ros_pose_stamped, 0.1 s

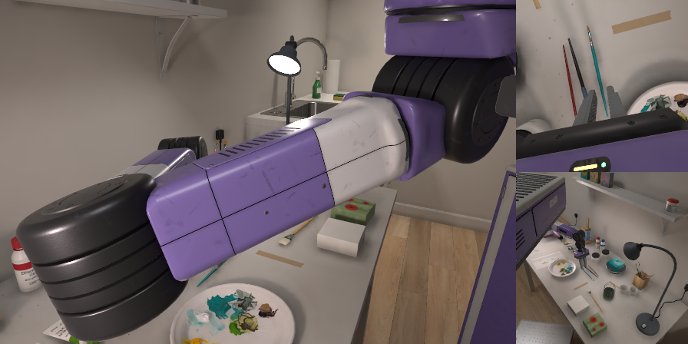R 538 -311 41, -19 -18 -97, -70 71 0, 22. Camera 641 320 481, -30 -89 -35, -95 31 1
pose: {position: {x: 0.5377, y: -0.3113, z: 0.0408}, orientation: {x: 0.375, y: -0.918, z: 0.049, w: 0.122}}
gripper: {position: 0.0217}

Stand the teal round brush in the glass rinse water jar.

pose: {position: {x: 0.5371, y: -0.3114, z: 0.0367}, orientation: {x: 0.375, y: -0.918, z: 0.049, w: 0.122}}
